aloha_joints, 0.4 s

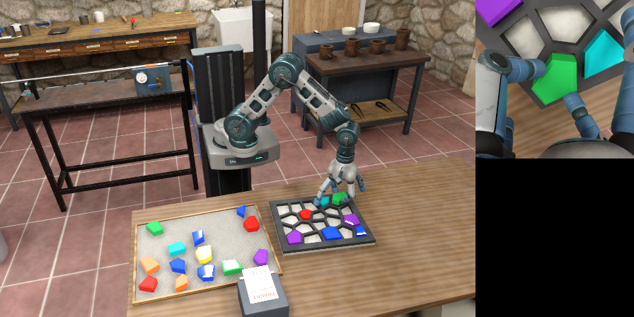R joints -8 -47 30 110 0 41 -134, 438 332 850, 0 0 -100, -99 -16 0, 36, tips 0 -26 156, 98 0 156, 0 28 156, -98 0 155. Torso joints 584. Base. Camera 1409 -202 1729, -82 14 -55, 20 98 -5
[-0.145, -0.820, 0.518, 1.912, 0.000, 0.712, -2.341, 0.22, 0.000, -0.026, 0.156, 0.098, 0.000, 0.156, 0.000, 0.028, 0.156, -0.098, 0.000, 0.155, 0.584, 0.000, 0.000, 0.000]

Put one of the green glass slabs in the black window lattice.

[-0.145, -0.820, 0.539, 1.913, 0.000, 0.689, -2.340, 0.13, 0.000, -0.008, 0.147, 0.098, 0.000, 0.156, 0.000, -0.001, 0.141, -0.097, 0.000, 0.156, 0.584, 0.000, 0.000, 0.000]
